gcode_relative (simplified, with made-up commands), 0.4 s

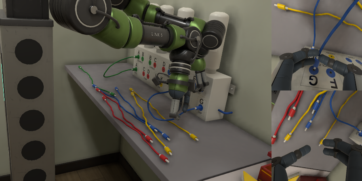R 309 -201 93, 26 11 -96, 74 62 27, 26, tips 0 -22 129, 12 21 131, -12 21 131. L 461 -71 115, 12 1 -99, -13 99 -1, 2, tips 0 12 129, 12 -3 131, -12 -11 131. Base. Camera -191 -803 436, 46 82 -34, 89 -46 9

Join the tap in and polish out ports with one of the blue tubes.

T1 G91 G1 X0.0 Y0.0 Z0.0 A0.0 B0.0 C0.0 S26.3
T2 G91 G1 X9.4 Y0.1 Z-3.2 A0.0 B0.0 C0.0 S0.0
